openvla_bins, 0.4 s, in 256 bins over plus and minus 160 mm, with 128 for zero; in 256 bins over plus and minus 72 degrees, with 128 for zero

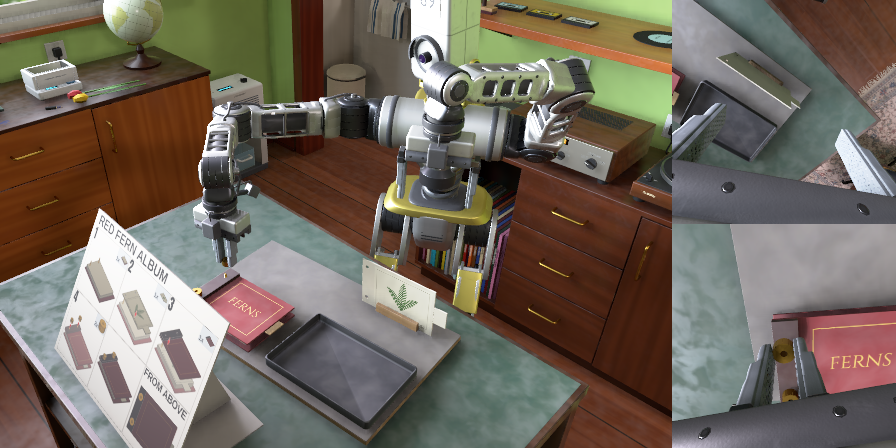R -233 73 1302, -1 83 56, 87 28 -41, 20. L 177 -51 1095, -1 83 56, 96 16 -22, 110. Base. Camera 1718, 1 -83 -56

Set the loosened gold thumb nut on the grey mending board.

148 109 164 127 197 174 39 128 128 128 128 128 128 255 128 128 128
